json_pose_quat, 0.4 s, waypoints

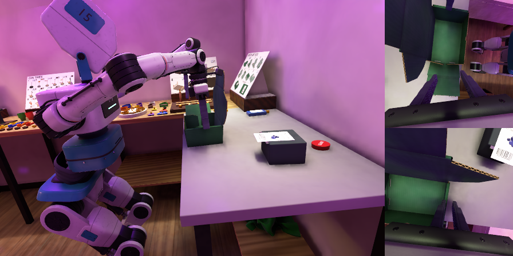R 537 -110 913, 7 -5 -100, 0 -100 5, 20. L 518 171 983, -7 -20 -98, -97 -24 11, 71. Base. Camera 466 -877 1170, 2 95 -32, 99 -5 -10
{"right": {"position": [0.537, -0.110, 0.913], "rotation": [0.023, 0.999, 0.002, 0.034], "gripper": 0.020}, "left": {"position": [0.518, 0.171, 0.983], "rotation": [0.101, 0.785, -0.610, 0.036], "gripper": 0.071}, "base": [0.000, 0.000, 0.000]}

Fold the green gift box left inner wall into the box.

{"right": {"position": [0.538, -0.110, 0.908], "rotation": [0.027, 0.999, 0.001, 0.035]}, "left": {"position": [0.520, 0.268, 0.983], "rotation": [0.209, 0.919, -0.334, 0.018]}}
